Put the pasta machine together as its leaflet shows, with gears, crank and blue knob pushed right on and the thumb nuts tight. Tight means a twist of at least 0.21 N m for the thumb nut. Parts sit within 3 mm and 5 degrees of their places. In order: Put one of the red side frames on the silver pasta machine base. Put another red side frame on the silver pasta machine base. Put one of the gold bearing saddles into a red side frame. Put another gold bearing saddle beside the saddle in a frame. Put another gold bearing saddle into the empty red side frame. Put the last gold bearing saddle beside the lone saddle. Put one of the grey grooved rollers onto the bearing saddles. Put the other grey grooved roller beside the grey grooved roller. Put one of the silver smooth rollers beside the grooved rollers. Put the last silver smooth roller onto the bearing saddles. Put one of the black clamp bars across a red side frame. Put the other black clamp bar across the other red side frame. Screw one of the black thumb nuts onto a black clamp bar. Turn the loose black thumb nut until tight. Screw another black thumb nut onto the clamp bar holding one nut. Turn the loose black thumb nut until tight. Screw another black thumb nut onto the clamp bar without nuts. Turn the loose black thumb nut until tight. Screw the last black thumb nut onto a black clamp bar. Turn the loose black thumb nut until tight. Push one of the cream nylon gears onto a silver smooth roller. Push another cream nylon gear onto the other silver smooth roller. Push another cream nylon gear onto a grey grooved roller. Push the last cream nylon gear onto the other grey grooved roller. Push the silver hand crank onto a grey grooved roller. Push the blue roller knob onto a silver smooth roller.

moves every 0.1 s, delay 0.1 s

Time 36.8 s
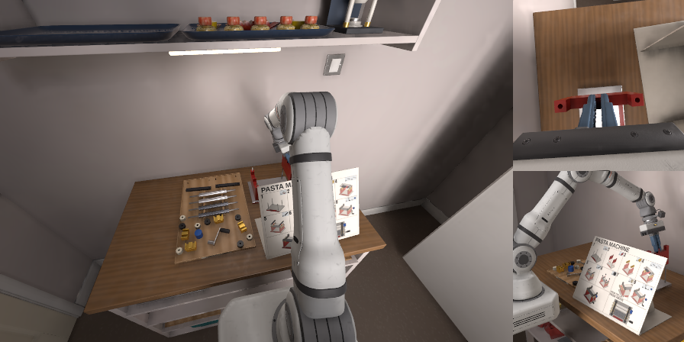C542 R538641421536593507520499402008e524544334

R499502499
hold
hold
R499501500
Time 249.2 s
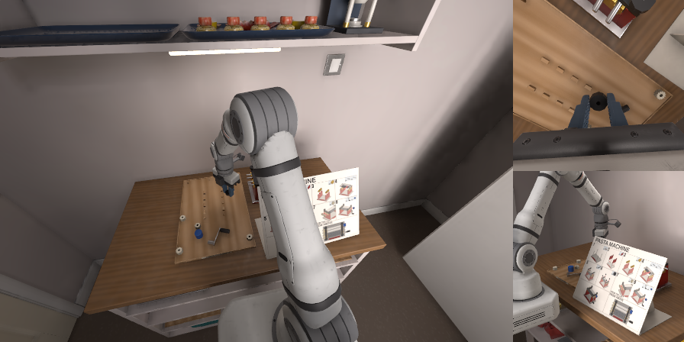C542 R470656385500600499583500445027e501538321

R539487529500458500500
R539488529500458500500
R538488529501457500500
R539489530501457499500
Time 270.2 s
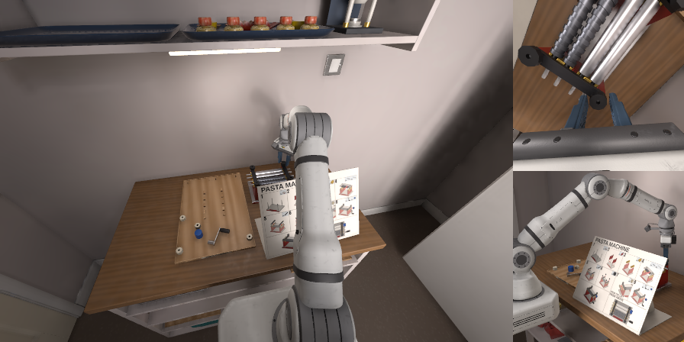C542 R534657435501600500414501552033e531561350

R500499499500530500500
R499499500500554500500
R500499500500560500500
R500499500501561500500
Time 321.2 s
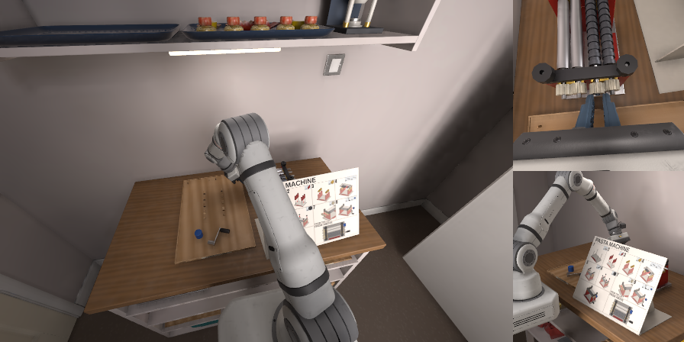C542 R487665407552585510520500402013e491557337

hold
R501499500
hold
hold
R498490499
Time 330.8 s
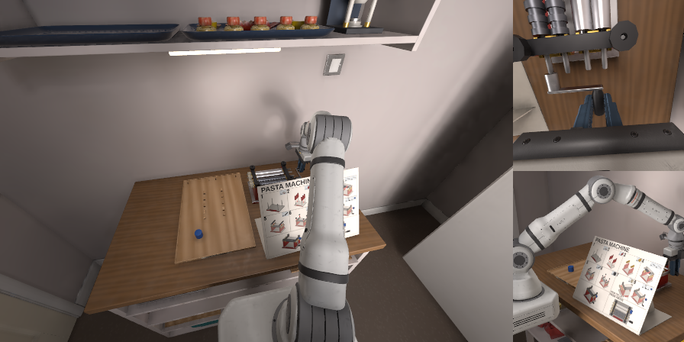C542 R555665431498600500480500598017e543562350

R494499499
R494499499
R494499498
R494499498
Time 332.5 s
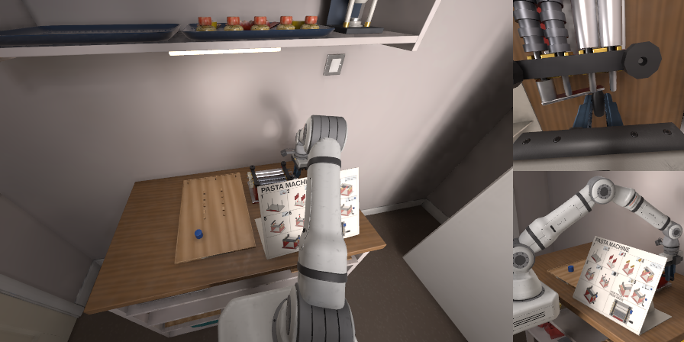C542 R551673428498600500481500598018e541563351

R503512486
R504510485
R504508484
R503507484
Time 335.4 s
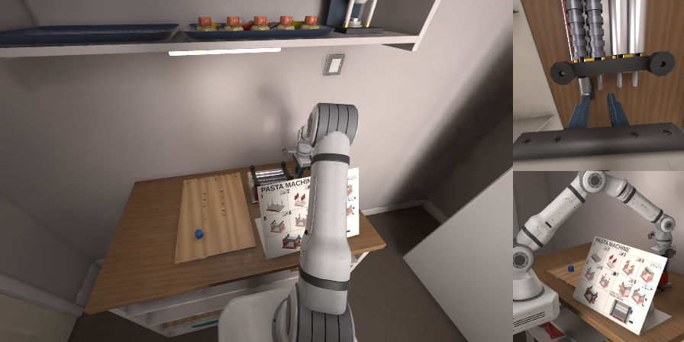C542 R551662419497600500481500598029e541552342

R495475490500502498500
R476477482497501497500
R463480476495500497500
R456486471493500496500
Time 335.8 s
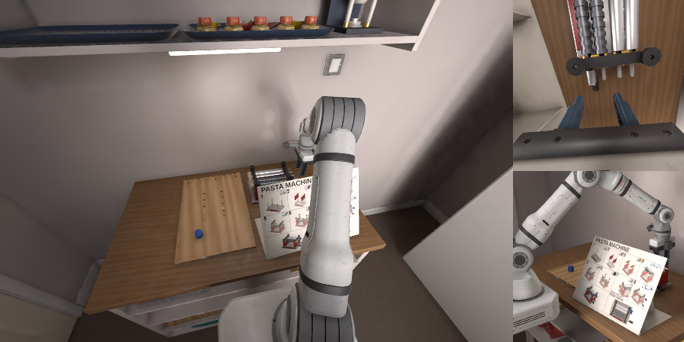C542 R548651414500600498483502599047e537544335

R453491470492500494500
R453495470491500493500
R453498470491500492500
R454500470491500491500
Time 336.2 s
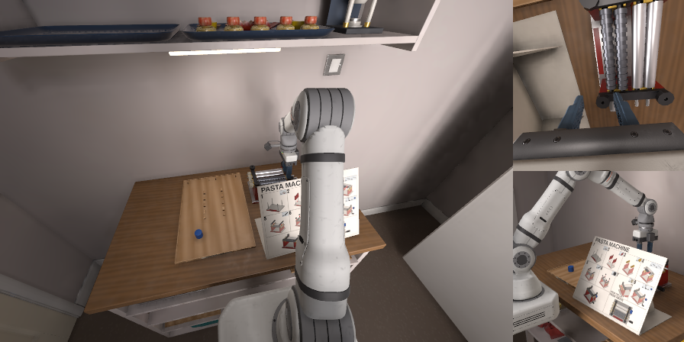C542 R531648404507599489484512598047e528541331

R453502471492500489500
R453504472493500487500
R454505471494500486500
R455506471496499485500
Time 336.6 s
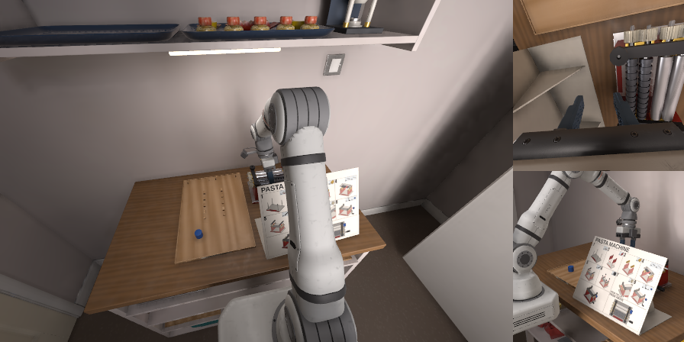C542 R512649392522595478487525596047e516540329

R455506472497498485500
R455507473499497484500
R455508474501497483500
R456509474503497483500
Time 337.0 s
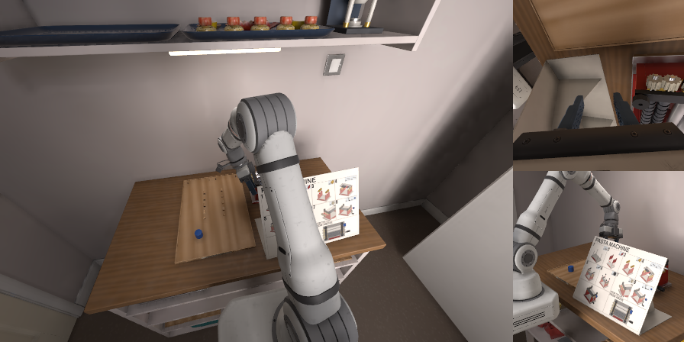C542 R494651380543587475491532594047e501543328

R456510474505496483500
R456510475506495484500
R455510475508494485500
R455511475509494486500
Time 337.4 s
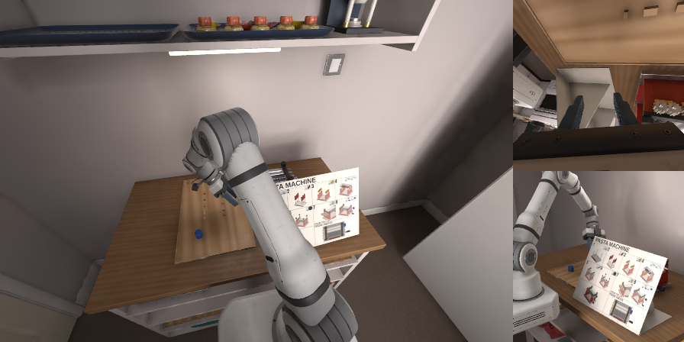C542 R474655369566573485492526596047e479552323

R455512475510493487500
R455513476511493489500
R455515476512492491500
R456516477511492493500
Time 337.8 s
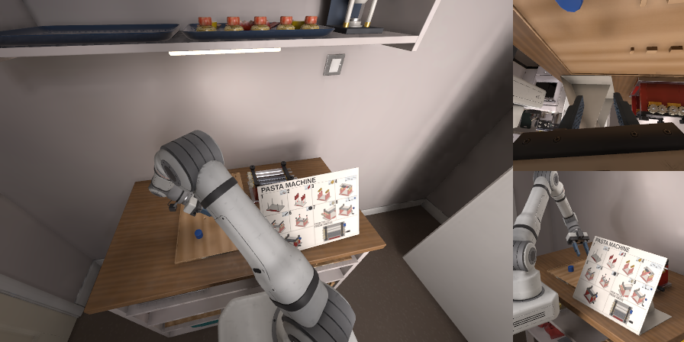C542 R458660360578563501487515598047e466559318

R458518478510493495500
R468518483508495496500
R480518489505496497500
R491511495
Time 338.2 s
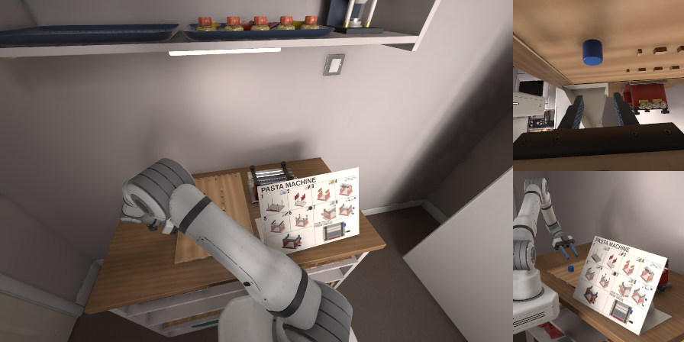C542 R440668351582554518478501597047e451572309

R497504499501499500500
hold
hold
R500511500
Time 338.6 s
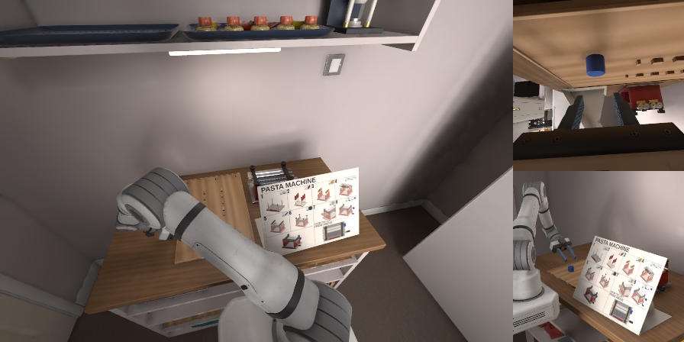C542 R439670350582553520476500597047e449573308

R501521500
R501525500
R500520500
R500512500
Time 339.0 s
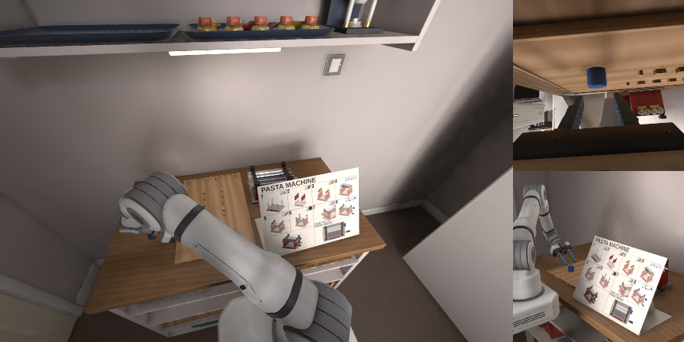C542 R439676350582553520476500597047e448577309

hold
hold
R500499499500500500460
R500500499500500500460
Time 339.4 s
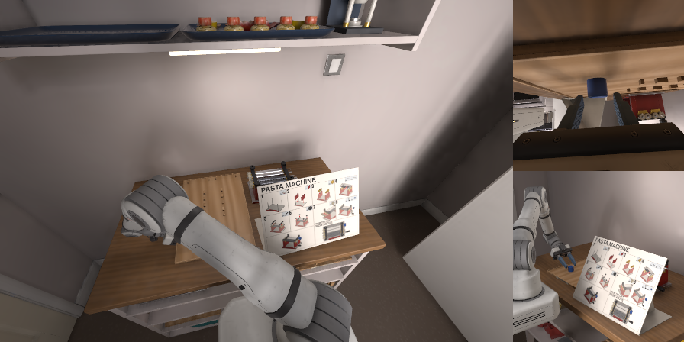C542 R439679350582553520476500597047e447580310

R500500500500500500460
R501500500500500500460
hold
hold
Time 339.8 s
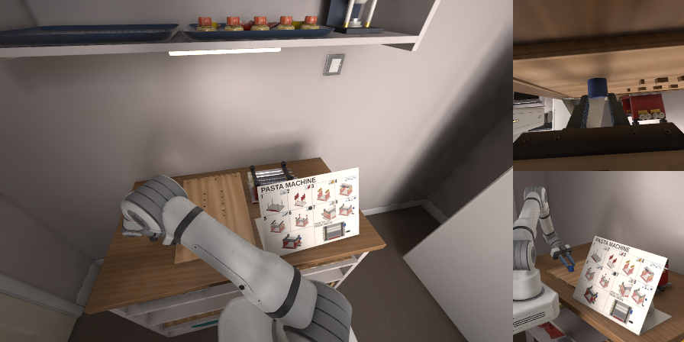C542 R439679350582553520476500597030e447580310

hold
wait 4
R504489503498501500500
R510478506496503501500
R522471513493505502500
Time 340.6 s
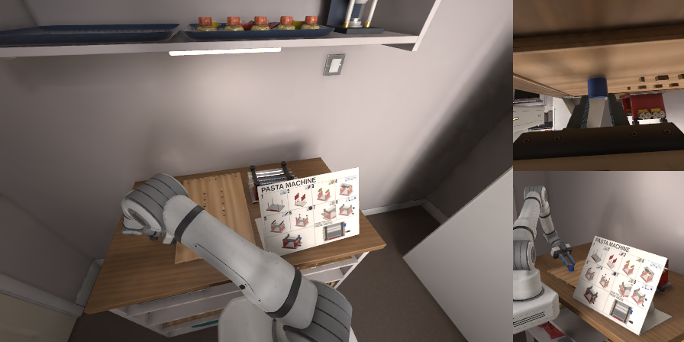C542 R440677351583553519477502597030e448579310

R533471519491506503500
R539472523489508504500
R541472524487508505500
R541473524486509507500
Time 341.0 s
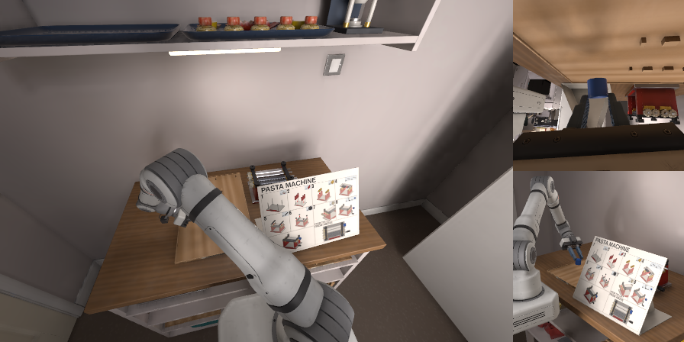C542 R455664360580560501487516598030e462564319

R541474524486509508500
R541476524487509510500
R540478524487509511500
R539479523487508512500
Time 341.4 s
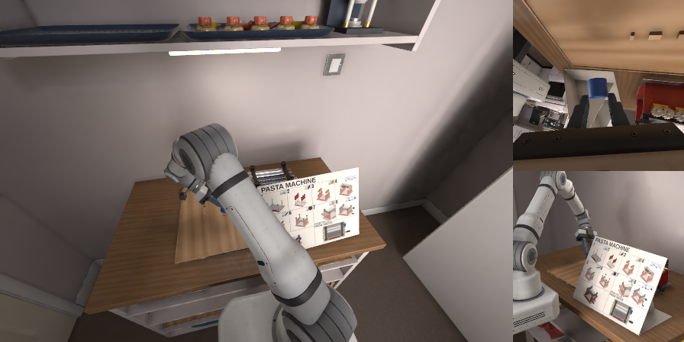C542 R470655368571567481495532595030e474557325

R537480523488508513500
R536481523490508515500
R536482523491507516500
R537484523492506516500
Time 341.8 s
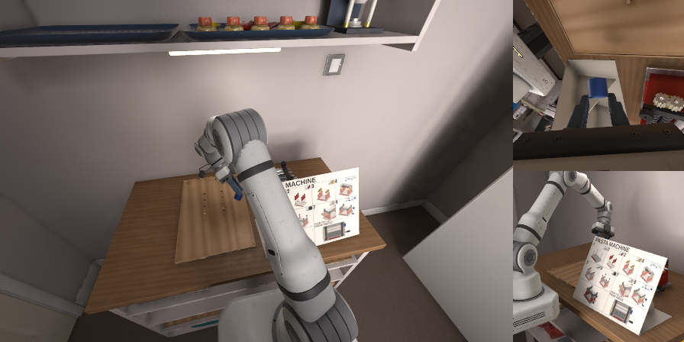C542 R485647378554575462498546589030e490552332

R536485523493506516500
R536487523494506517500
R536488525496506518500
R537489525498506519500
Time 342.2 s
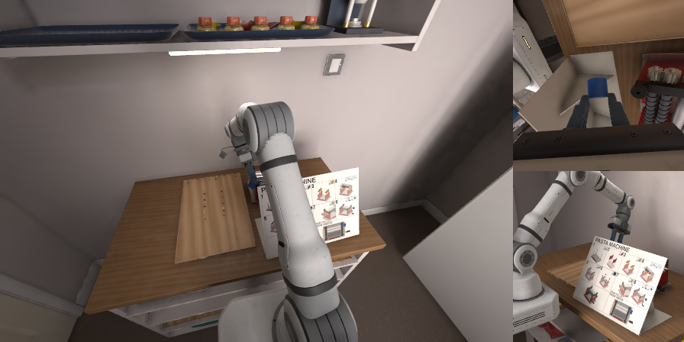C542 R499641387531581451493554584030e505550337

R537491526499506519500
R538493527501505519500
R539495528503505519500
R540497528505505518500
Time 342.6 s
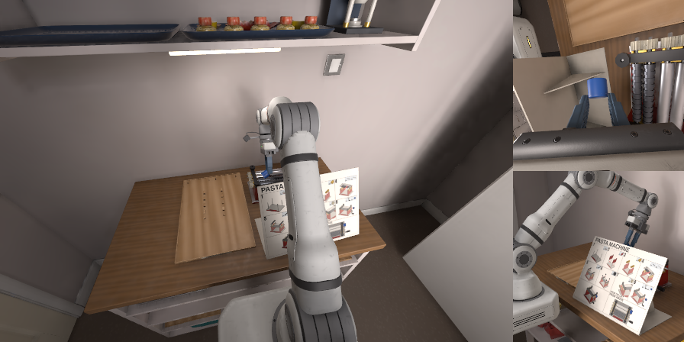C542 R514638398504586449485551585030e519552342

R541499529506504518500
R542504531507504518500
R543507532509504517500
R543512532510504515500
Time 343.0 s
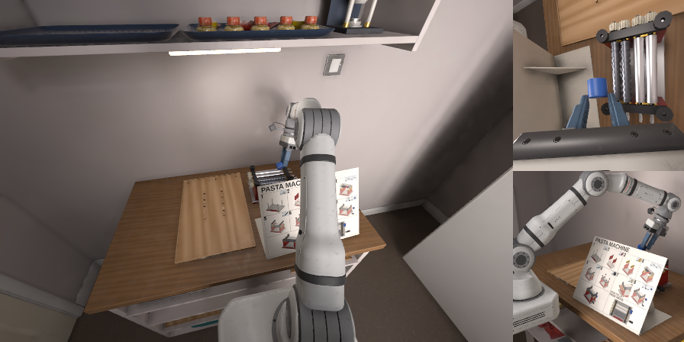C542 R531638411478588457479539590030e534557347

R543515531512503514500
R541522531512503513500
R540527531512503511500
R535533529511503509500
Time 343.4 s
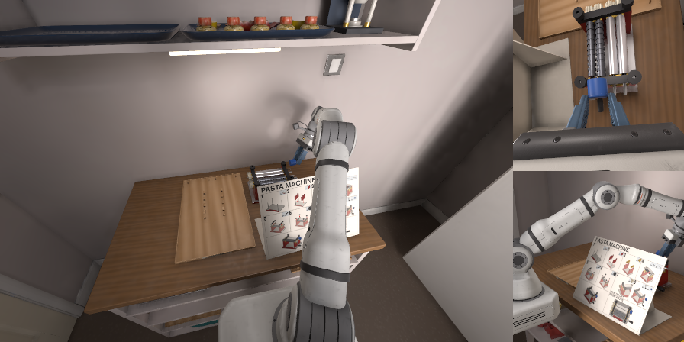C542 R548645424459587472478520595030e549568352

R530537526511503508500
R518539520510502506500
R506535514508502504500
R492523507505501502500
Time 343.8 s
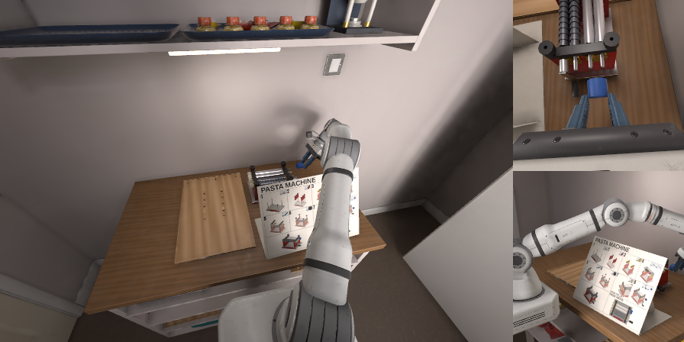C542 R558660433450585486479504598030e559583357

R485511501503501501500
R488502499
hold
R500500499
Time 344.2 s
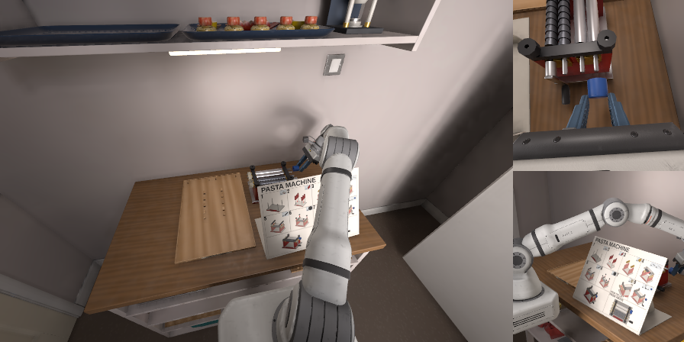C542 R555665434448585490481500598030e558583357

hold
hold
hold
R498499500
R495499500
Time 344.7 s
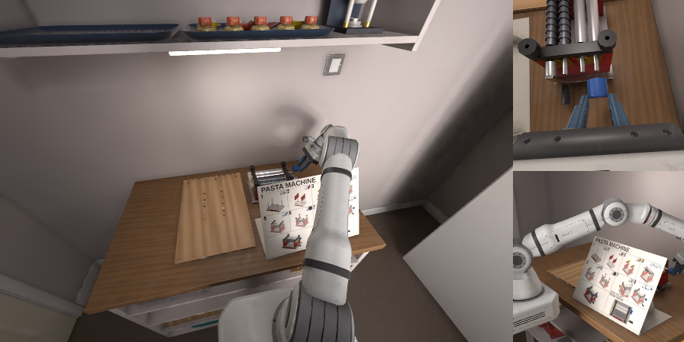C542 R554665434448585490481500598030e558583357

R493499499
R494499499
R495499499
R495499499
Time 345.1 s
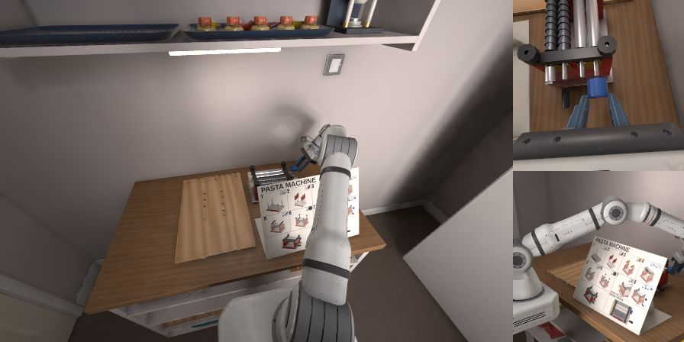C542 R552665434448585490481500598030e557581357

R494500498
R494500498
R494500498
R494499499
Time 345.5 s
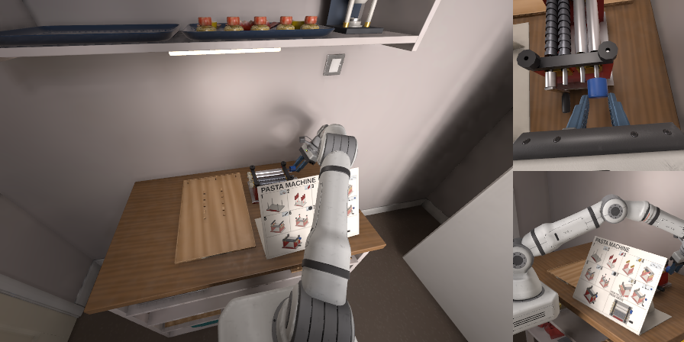C542 R550665433448585490481500598030e556580357

R494499499
R493499498
R493499498
R494499498
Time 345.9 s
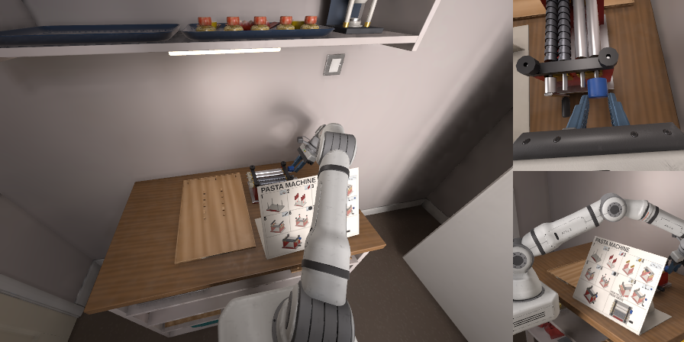C542 R547665433449585490481500598030e555578356

R494500498
R494500498
hold
hold
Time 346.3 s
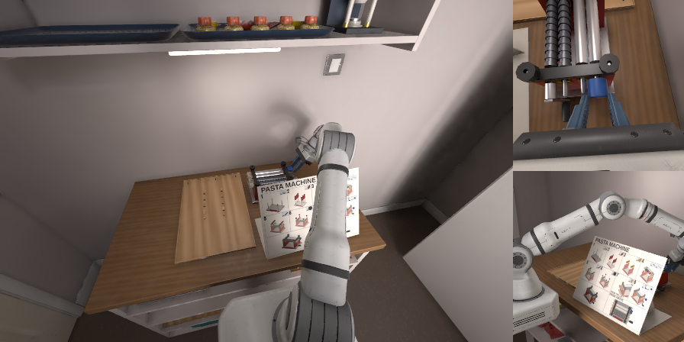C542 R545665432448585490481500598030e553577356

R499499500
hold
R499499500500500501513
hold
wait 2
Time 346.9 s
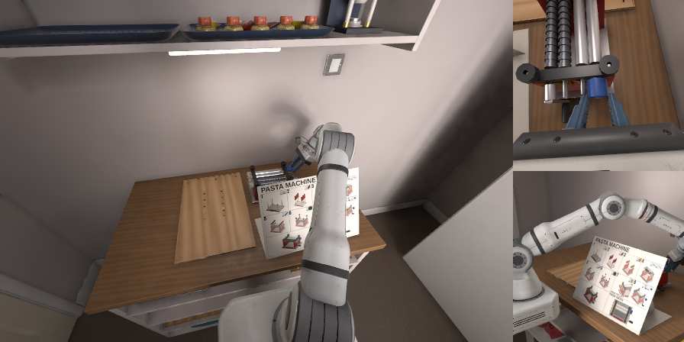C542 R545664432448585490481500598039e553577356

R501498499
R504490500500500499500
R505479500499500498500
R498467497497500495500
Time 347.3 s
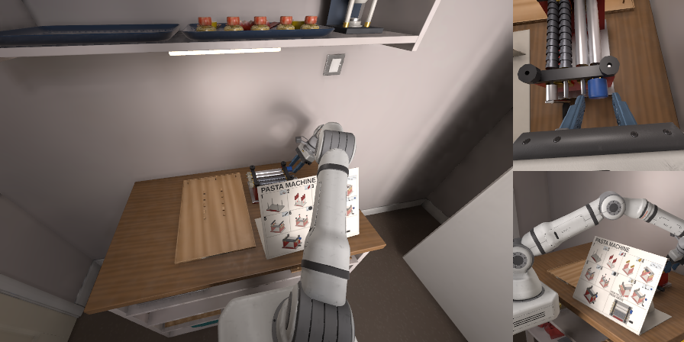C542 R545663432448585489481500598043e554577356

R487462493494499492500
R472464488491499487500
R463471485490499484500
R459479483491499482500
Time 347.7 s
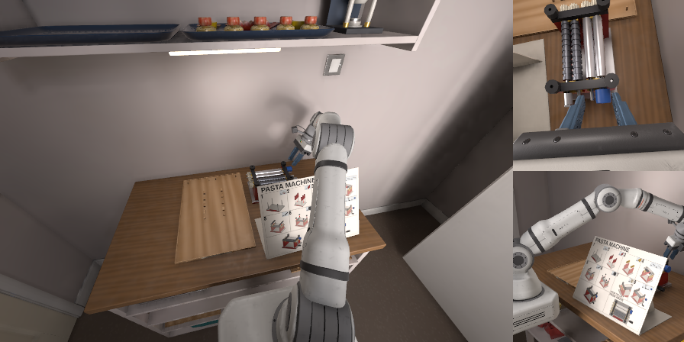C542 R541649430458589483481510598043e547569353

R460485483493499482500
R461490484495498481500
R462494486497498480500
R462497486499498480500
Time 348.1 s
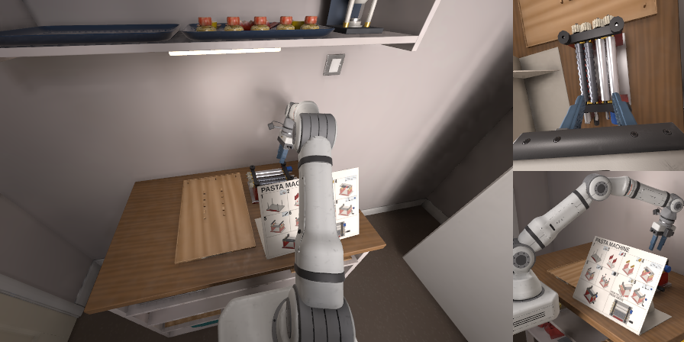C542 R525643423482595473483524596043e532561350

R463500486500498480500
R463502487502498481500
R462505488504497481500
R461508489507496482500
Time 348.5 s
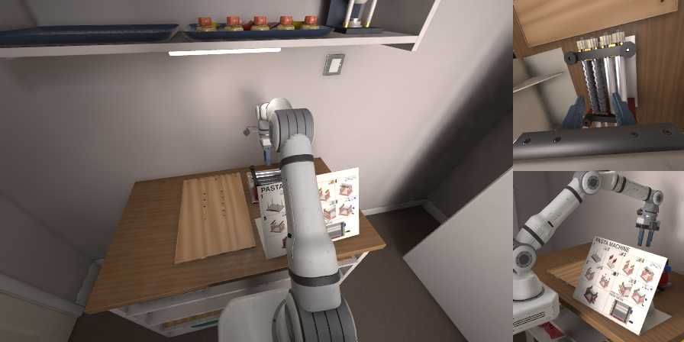C542 R509642418510596473488528595043e517557346

R461511489509496483500
R460516489510495484500
R459520489511495485500
R459527489513494487500
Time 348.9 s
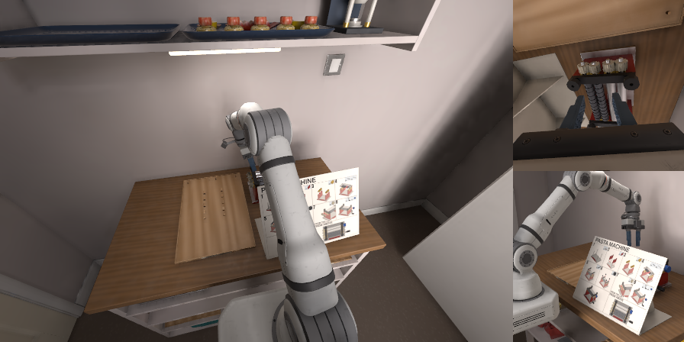C542 R494647413534593485489520597043e503556342

R462532490513494489500
R475533493511495492500
R489530497508496495500
R506520501505497497500
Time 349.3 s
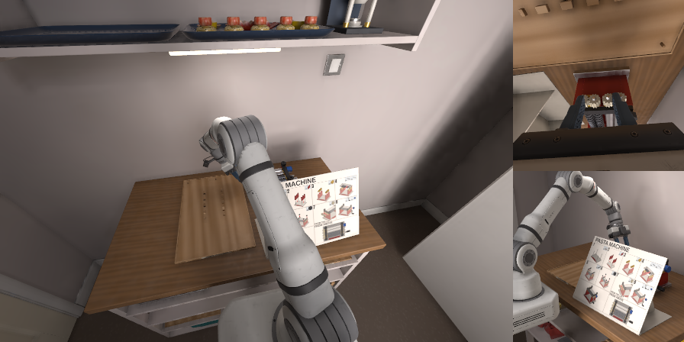C542 R479659409550587504483505598043e490559338

R515509503503498499500
R513502503
R506500501
hold
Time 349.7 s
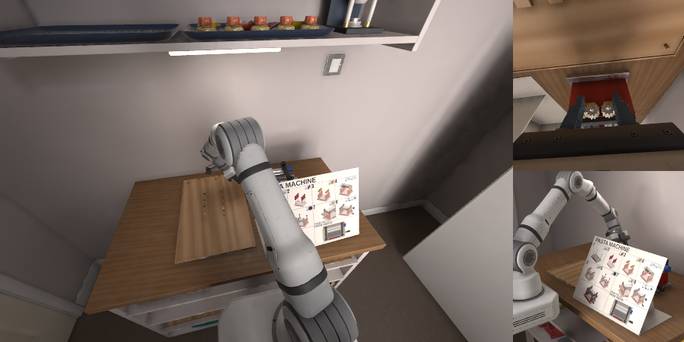C542 R482664410552585510480501598043e489560339

hold
R502500500
R504500501500500499500
R506500501
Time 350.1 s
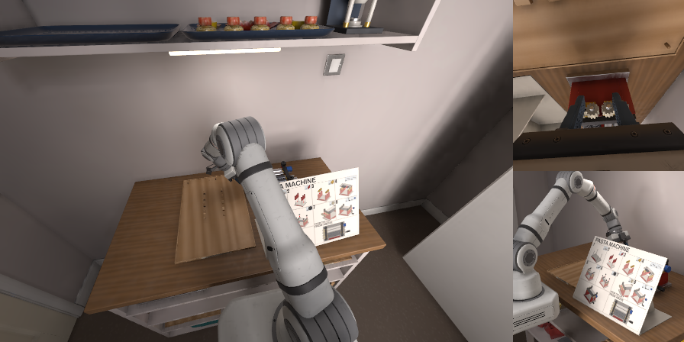C542 R483664410552585510480501598043e490560339

R506500501
R506500501
R506500501
R506499501
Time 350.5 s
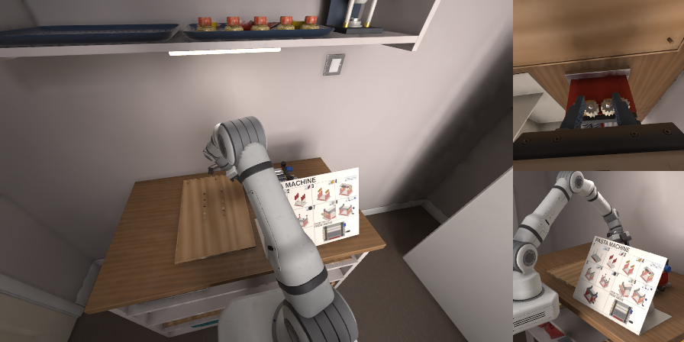C542 R485665411552585510480501598043e490559339

R506499501
R505499501
hold
hold
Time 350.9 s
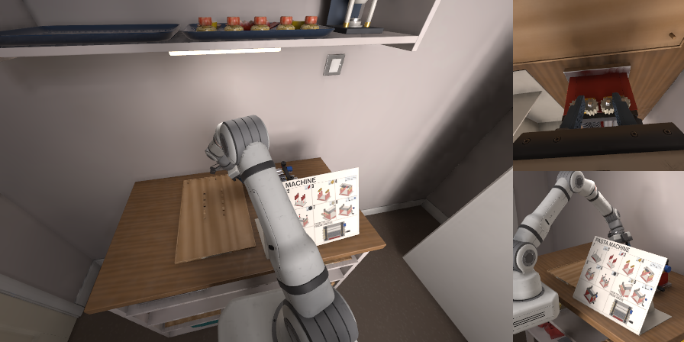C542 R487664411552585510480501598043e492559339

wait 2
R496490499
R490478497500500500540
R484466496500500500540
R483461496500500500540
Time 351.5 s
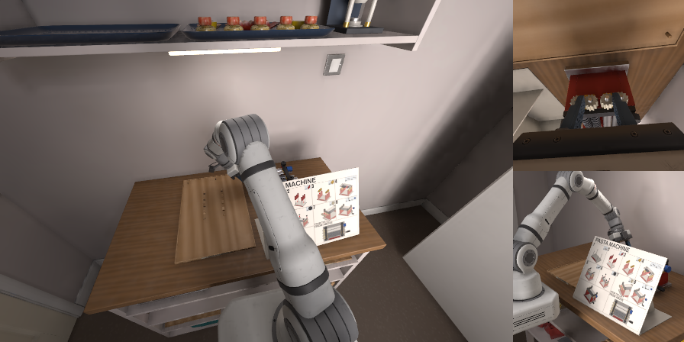C542 R485661411552585510480501598043e491557337

R487459498500500500540
R491461498500500500540
R494468498500500500540
R495477499500500500533
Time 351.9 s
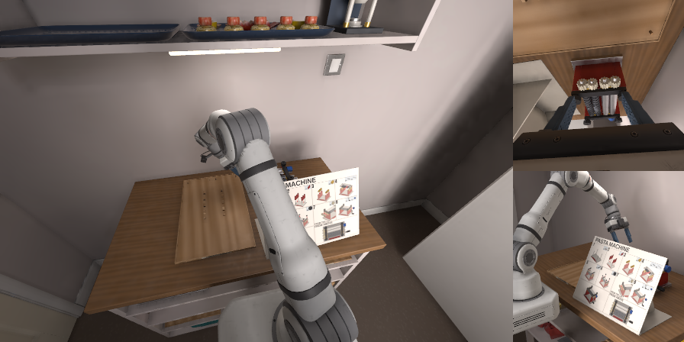C542 R480645409552585510480501598078e491552332

R498488500
hold
hold
hold
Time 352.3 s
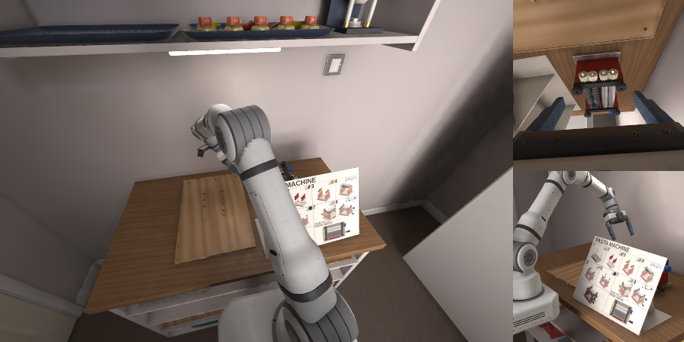C542 R479638409552585510480501598110e492550331

hold
hold
hold
hold
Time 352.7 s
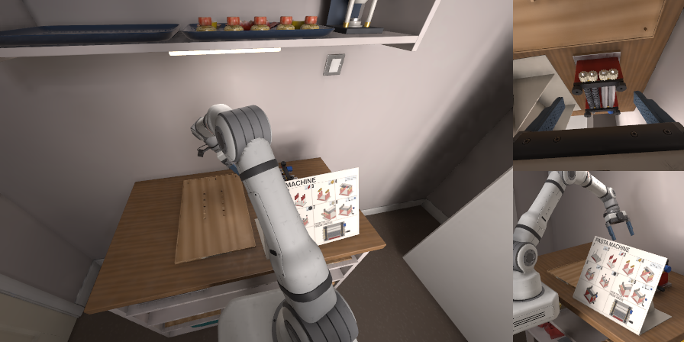C542 R479638409552585510480501598110e492550331

hold
hold
hold
hold
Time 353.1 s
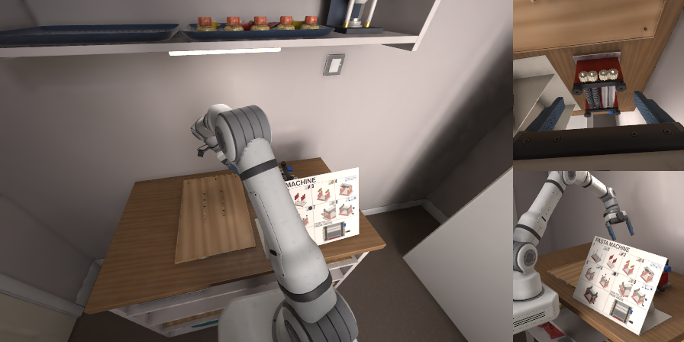C542 R479639409552585510480501598110e492550331

done
